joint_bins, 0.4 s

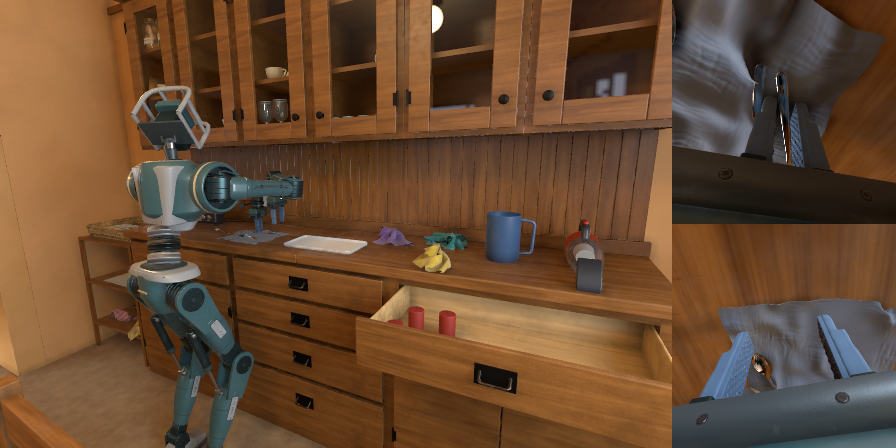R joints 84 17 -82 78 -97 95 140, 517 -51 272, 0 -1 -100, -98 -18 0, 60. L joints 87 23 -99 73 90 -79 -23, 547 119 199, 0 0 -100, 95 30 0, 15. Torso joints 433. Base. Camera -770 -1289 599, 80 56 -20, 57 -82 -3

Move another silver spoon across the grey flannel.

128 128 128 128 128 128 128 139 128 128 128 128 128 128 128 28 128 128 128 128
